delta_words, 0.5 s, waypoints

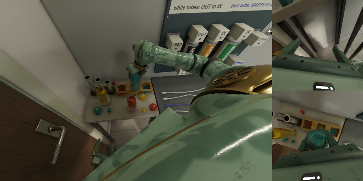R -8 415 415, -22 92 34, 83 0 55, 52. L -178 702 92, 5 39 92, 86 46 -24, 110. Base. Head -39 54. Camera 1428, 0 81 59, 100 0 0

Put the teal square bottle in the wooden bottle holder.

R right 79 down 12 away 44 cw 26 close 10 L right 0 B500500500
